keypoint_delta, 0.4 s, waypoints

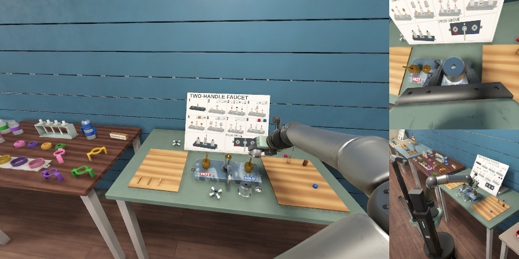R 284 422 569, -17 75 64, 98 17 6, 51. Base. Camera 594, 0 49 87, 100 0 0

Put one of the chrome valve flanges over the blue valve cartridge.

R514511505475497478449487512 B500500500
